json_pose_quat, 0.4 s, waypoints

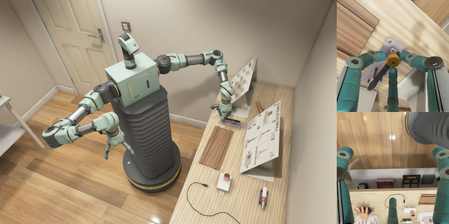R 343 -302 1067, 0 0 -100, 0 100 0, 142, tips 0 -82 147, 71 41 147, -71 41 147. L 409 444 856, 0 0 -100, -100 -9 0, 31, tips 0 24 147, 20 -11 147, -20 -11 147. Base. Camera 1118 -439 2101, -58 36 -73, 59 81 -8
{"right": {"position": [0.343, -0.302, 1.067], "rotation": [0.001, -0.001, -1.000, 0.000], "gripper": 0.142, "thumb": [0.000, -0.082, 0.147], "index": [0.071, 0.041, 0.147], "middle": [-0.071, 0.041, 0.147]}, "left": {"position": [0.409, 0.444, 0.856], "rotation": [0.001, 0.738, -0.675, -0.002], "gripper": 0.031, "thumb": [0.000, 0.024, 0.147], "index": [0.020, -0.011, 0.147], "middle": [-0.020, -0.011, 0.147]}, "base": [0.000, 0.000, 0.000]}

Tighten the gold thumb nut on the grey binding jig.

{"right": {"position": [0.343, -0.301, 1.067]}, "left": {"position": [0.409, 0.444, 0.860], "rotation": [-0.001, 0.836, -0.548, 0.000], "gripper": 0.033, "index": [0.021, -0.012, 0.147], "middle": [-0.021, -0.012, 0.147]}}
